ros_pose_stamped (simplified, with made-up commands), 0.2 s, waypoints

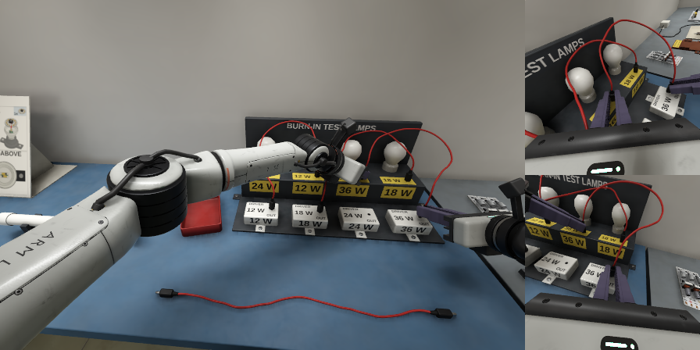R 668 -271 65, 83 28 -48, 32 -95 0, 12. L 756 -123 100, 65 -57 -51, -66 -75 0, 12. Base. Camera 155 20 453, 82 19 -55, 22 -97 0
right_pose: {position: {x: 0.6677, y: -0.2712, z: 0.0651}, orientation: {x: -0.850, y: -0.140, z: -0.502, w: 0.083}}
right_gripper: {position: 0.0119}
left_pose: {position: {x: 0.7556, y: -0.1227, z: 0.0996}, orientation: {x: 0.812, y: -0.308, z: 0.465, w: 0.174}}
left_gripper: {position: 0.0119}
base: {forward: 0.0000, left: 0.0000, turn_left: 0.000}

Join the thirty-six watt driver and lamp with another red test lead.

right_pose: {position: {x: 0.6688, y: -0.2709, z: 0.0444}, orientation: {x: -0.857, y: -0.137, z: -0.491, w: 0.080}}
right_gripper: {position: 0.0000}
left_pose: {position: {x: 0.7558, y: -0.1236, z: 0.1016}, orientation: {x: 0.812, y: -0.308, z: 0.463, w: 0.176}}
left_gripper: {position: 0.0000}
base: {forward: -0.0001, left: 0.0002, turn_left: 0.000}
